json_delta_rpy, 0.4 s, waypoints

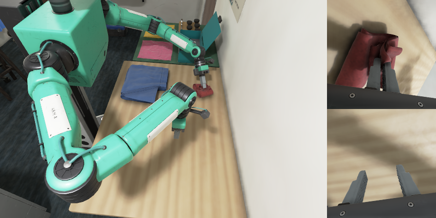R 538 -287 170, 0 1 -100, 0 -100 -1, 52. L 696 130 43, 28 -65 -71, 27 -65 71, 5. Base. Camera 504 -701 804, -4 63 -77, 100 9 3

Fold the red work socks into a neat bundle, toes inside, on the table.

{"right": {"position": {"x": 0.2, "y": -0.9, "z": -0.4}, "rotation": {"roll": 0.4, "pitch": -0.3, "yaw": 0.7}}, "left": {"position": {"x": -0.1, "y": 0.2, "z": -0.4}, "grip": 0.00}}
